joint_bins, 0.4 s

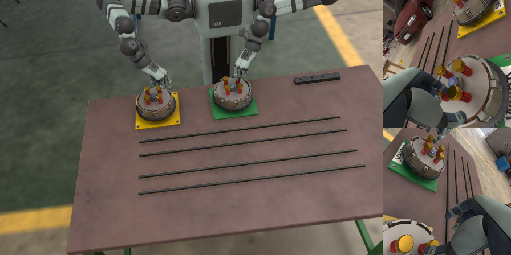R joints 160 67 27 110 49 -36 -101, 436 -304 157, -1 0 -100, 50 87 -1, 35, tips 12 6 105, 12 72 106, 5 36 62, -9 34 55. L joints 118 33 80 132 57 9 -35, 398 23 121, 0 0 -100, -70 72 0, 21, tips 13 -18 104, 11 -65 105, 5 -36 63, -8 -34 55. Torso joints 662. Base. Camera 1397 -194 1052, -63 -1 -78, 9 99 -9

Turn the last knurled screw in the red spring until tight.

126 126 129 128 126 129 130 112 128 128 128 128 128 128 128 128 128 128 128 128 134 145 127 150 129 128 134 57 128 128 128 129 130 128 128 128 128 128 128 128 128 128 128 128
